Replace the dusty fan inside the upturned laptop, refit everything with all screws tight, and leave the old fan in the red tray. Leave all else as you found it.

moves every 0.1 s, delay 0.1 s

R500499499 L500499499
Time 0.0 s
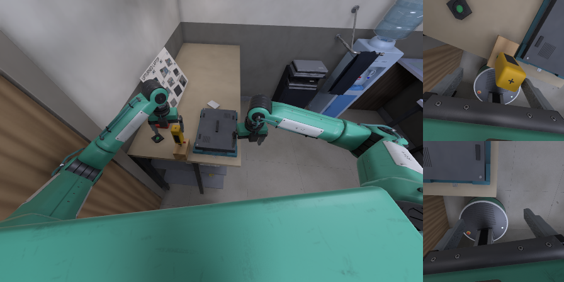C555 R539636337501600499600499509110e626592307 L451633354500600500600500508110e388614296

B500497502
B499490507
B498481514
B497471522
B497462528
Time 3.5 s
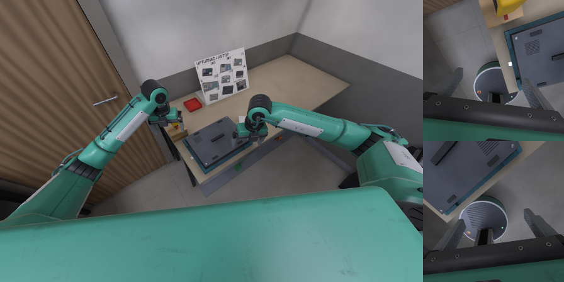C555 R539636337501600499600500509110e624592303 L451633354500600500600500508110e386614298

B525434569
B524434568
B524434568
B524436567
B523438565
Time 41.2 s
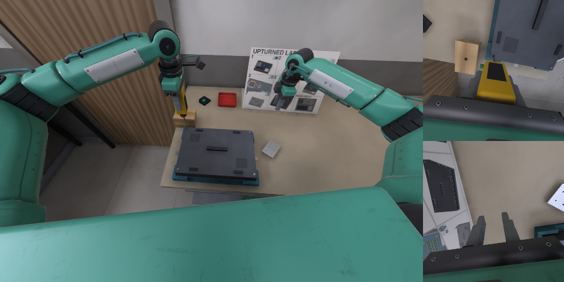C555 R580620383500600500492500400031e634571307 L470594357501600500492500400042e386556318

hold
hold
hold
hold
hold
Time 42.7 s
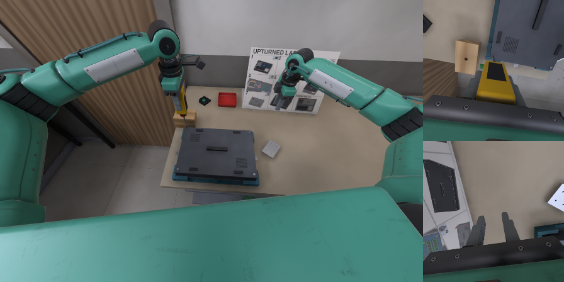C555 R580620383500600500492500400031e634571307 L470594357501600501492501400042e386556318

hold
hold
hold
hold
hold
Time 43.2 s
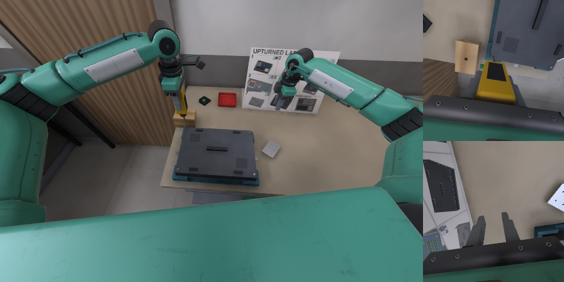C555 R580620383500600500492500400031e634571307 L470594357501600501492501400042e386556318

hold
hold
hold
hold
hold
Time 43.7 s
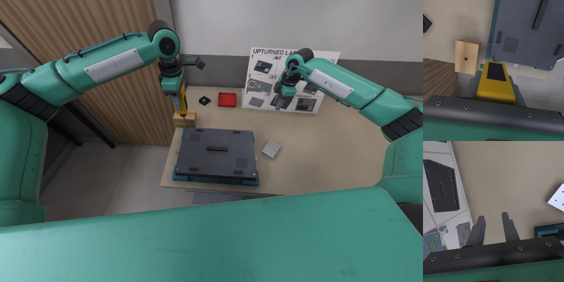C555 R580620383500600500492500400031e634571307 L470594357501600501492501400042e386556318

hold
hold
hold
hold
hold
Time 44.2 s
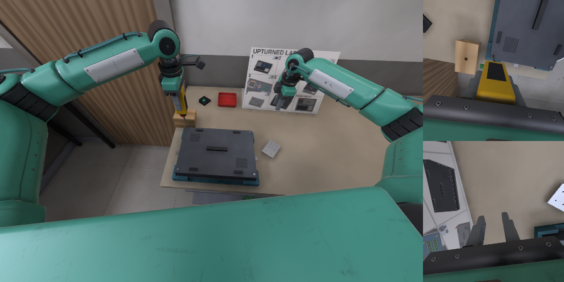C555 R580620383500600500492500400031e634571307 L470594357501600501492501400042e386556318

L499503499
L499497499
L499489499
L499482498
L500483497
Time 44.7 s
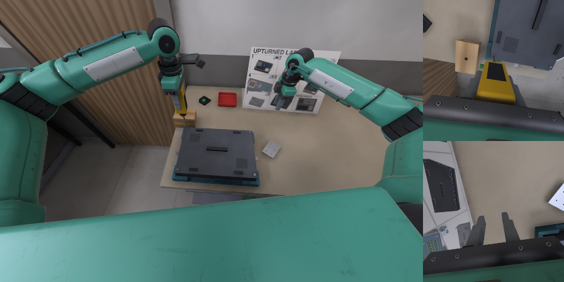C555 R580620382500600500492500400031e634571306 L470592357501600500492500400042e386554317

L500490498
L499496499
hold
hold
L499498499
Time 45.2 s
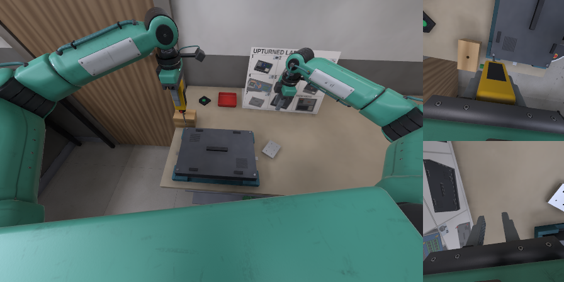C555 R580620382500600500492500400031e634571306 L470588356501600500492500400042e386553318

R498499498 L499498500
R493499494 L500495506
R486499489 L500491514
R474499480 L502484527e514489507
R462500472 L503479537e521485510
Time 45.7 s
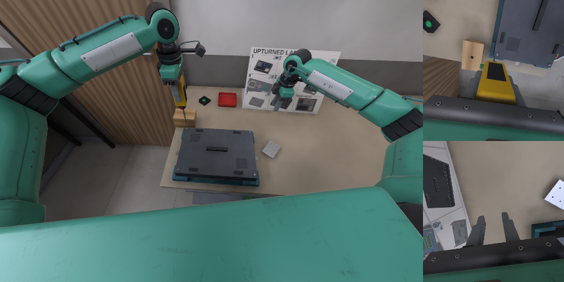C555 R576620379500600500492500400031e634571306 L470586362501600500492500400042e388552319

R454500466 L503479536e524487511
R450499462 L502483529e520490508
R448499461 L501488518
R448499461 L500493509
R448499461 L499496503
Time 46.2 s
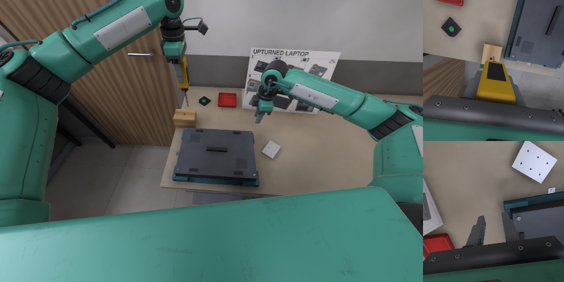C555 R547621358500600501492501400031e627575312 L472578378501600500492500400042e399546323

R448500461
R448500461499501500500
R448499461
R450499462
R453500464e461508520
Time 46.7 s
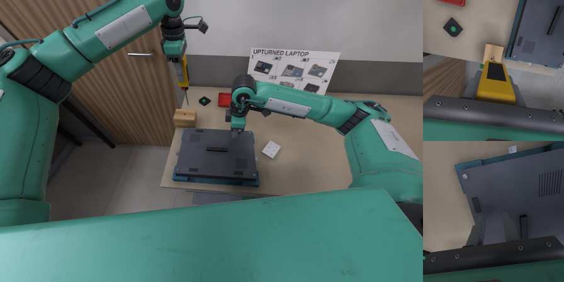C555 R519621338501600500491500400031e608582325 L472578378501600500492500400042e399545323

R461500471e467501517
R471499478e475489515
R483499486e485489510
R491499493
R497499497
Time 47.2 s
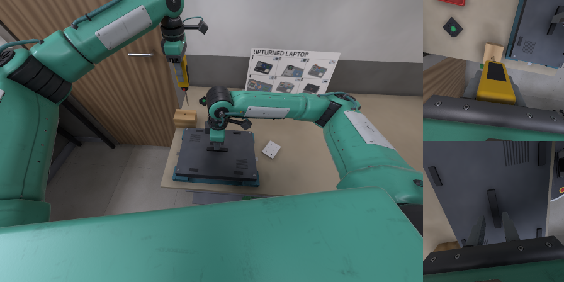C555 R505622328501600500491500400031e597579331 L472579378501600500492500400042e399546323

hold
hold
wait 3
R501499498
hold
hold
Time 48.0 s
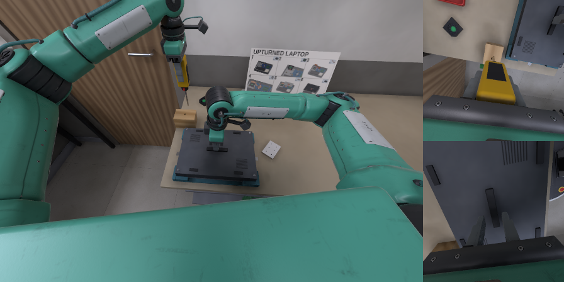C555 R505621328501600500491500400031e596579332 L472579378501600500492500400042e399546323

hold
R501505499
R503511498500499501500
R503515498
R502517498
R500514499
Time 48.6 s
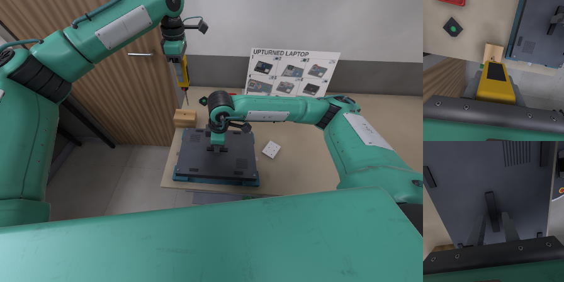C555 R506626327500600500492500400031e597581330 L472579378501600500492500400042e399546323

R500507499
R500502499
hold
hold
R500499499500500500469
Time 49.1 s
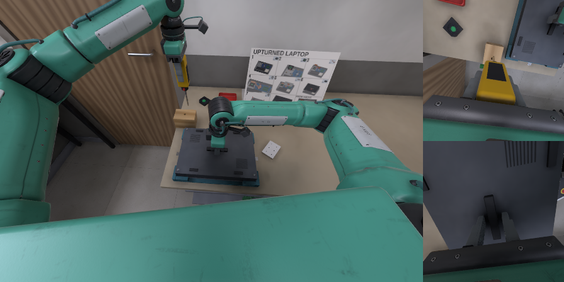C555 R506630327500600500492500400031e598584329 L472579378501600500492500400042e399546323

hold
hold
hold
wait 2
R500492499
R502484499500501500500
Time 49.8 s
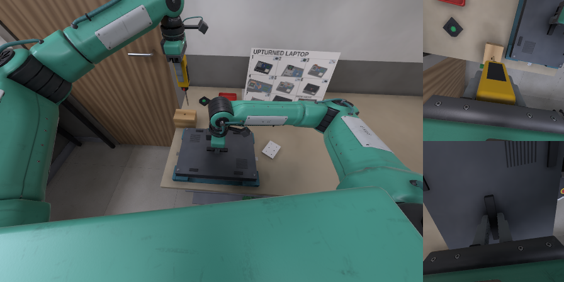C555 R506630327500600500492500400016e598584329 L472579378501600500492500400042e399546323

R514480499500506500500
R530480499500511500500
R548486500500517500500
R560493500500522500500
R565499500500524500500
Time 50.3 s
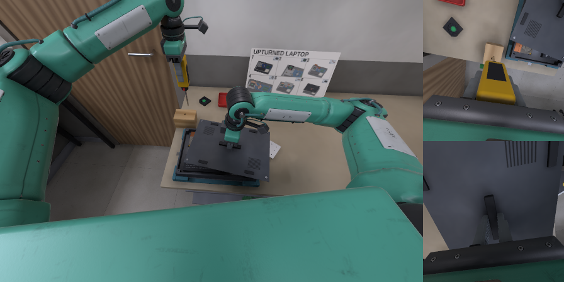C555 R526622327499600500466500406016e617578320 L472579378501600500492500400042e399546323

R566501500500524499500
R565503500500524499500
R564503501500524500500
R565503501500524500500e542480442
R564503500500523499500e535476444
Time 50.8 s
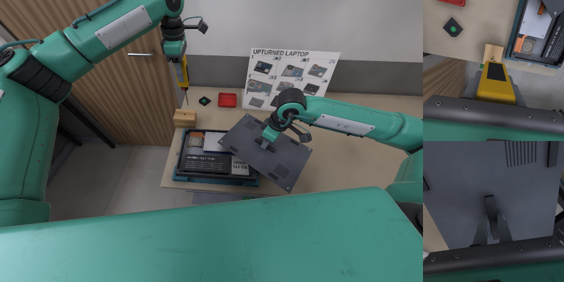C555 R558624328499600500430499428016e642573295 L472579378501600500492500400042e399546323

R564503500500524499500
R564503500500524499500
R565503500500524500500
R564503501501524500500
R563506500500523499500
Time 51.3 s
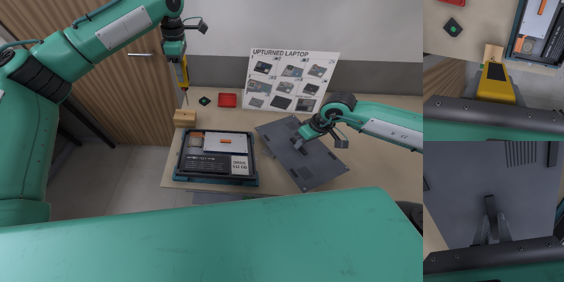C555 R594627328499600500405499468016e657559263 L472579378501600500492500400042e399546323

R562511500500523499500
R556519500500521499500
R547525499500517499500
R529526499500510500500
R511523499501504500500
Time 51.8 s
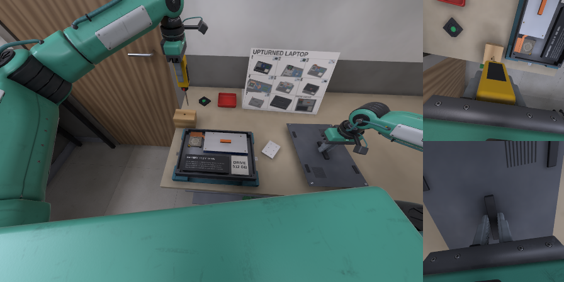C555 R625639328499600500400499507016e659551247 L472579378501600500492500400042e398546323

R501516499
R499509499500500499515
hold
R498504499
R499502499
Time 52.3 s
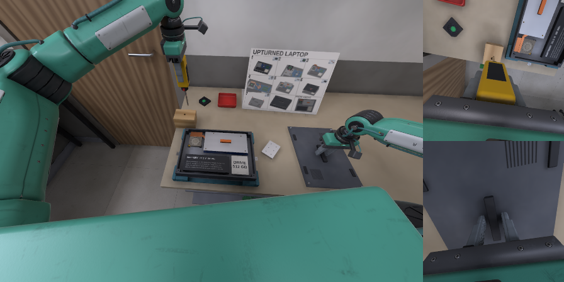C555 R626644328500600500400500508030e659552249 L472579379501600500492500400042e399546324

hold
hold
R498494499
R495486500500499500500
R480478501501492500497
R462475502501485500500
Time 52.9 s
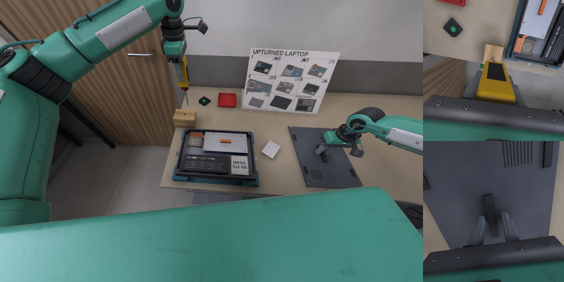C555 R622638328500600501400500503028e659551248 L472579378500600500492500400042e399546323

R446479504500479500500
R437486506499475500500
R432491507500473500500
R431493506500472500500e486525552
R431493505500472500500e481523556
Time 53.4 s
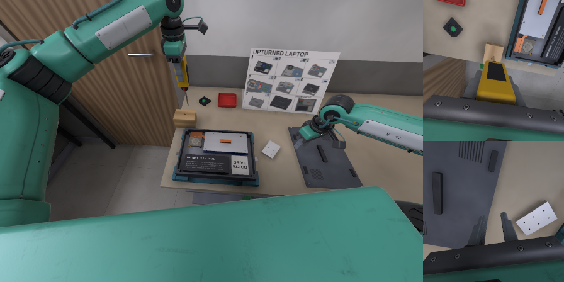C555 R589632332500600500410500456028e655563268 L472579378501600500492500400042e399546323

R431492505500473500500e475523559
R431494505500473500500
R432494506500473500500
R432494505500473500500
R432494505500473500500
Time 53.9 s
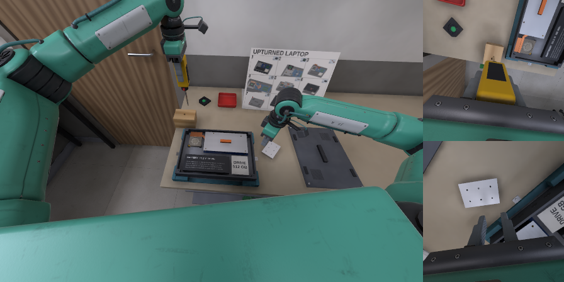C555 R551628336500600500445500417028e637575301 L472579378501600500492500400042e399546323

R432494505500473500500
R434494505500473500500e445505547
R445495504500478501500
R459496502501484501500
R475497500501489500500
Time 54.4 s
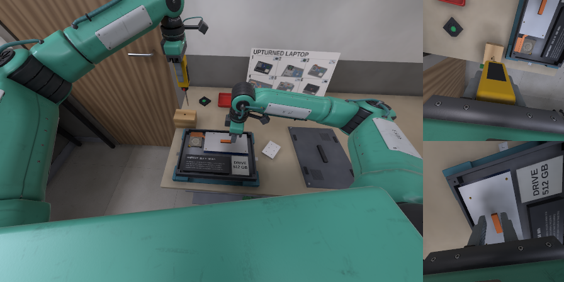C555 R522626340500600500484500401028e615578322 L472579378501600500492500400042e399546323

R487498500500494500500
R495499500
hold
hold
R499504499
